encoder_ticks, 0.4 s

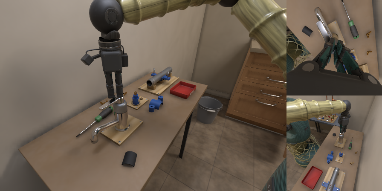R joints 132 25 64 103 -56 -77 18, 674 8 960, 2 -1 -100, 74 -67 2, 9. Torso joints 418. Camera 351 297 1199, 49 -70 -52, -82 -58 0
3544,2327,2771,3220,1415,1169,2251,9,418

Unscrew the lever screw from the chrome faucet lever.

3475,2358,2865,3230,1365,1107,1711,0,418
